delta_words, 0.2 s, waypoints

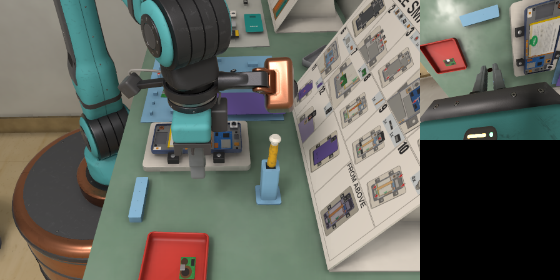R -32 421 423, 1 100 1, 2 -1 100, 13. Camera 1364, -2 66 75, 100 3 0

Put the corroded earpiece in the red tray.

R left 32 down 2 near 69 tipaway 0 close 1
